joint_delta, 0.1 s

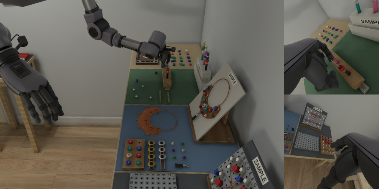R joints -17 71 133 39 -62 46, 431 -399 373, 0 0 -100, 100 0 0, 96, tips 15 -12 123, 26 105 124, 5 106 125, -16 106 122, -40 102 103. L joints 7 6 77 -32 -90 101, 413 430 122, 1 3 -100, 18 -98 -3, 13, tips 16 -27 108, 23 -66 110, 5 -43 74, -11 -40 66, -27 -38 59. Torso joints 783. Base. Camera 942 -742 777, -42 72 -55, 87 49 -1

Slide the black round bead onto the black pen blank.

R498501500499501502500 L438514605515459481500t500500500i500500500m500500499r500500499l500500500
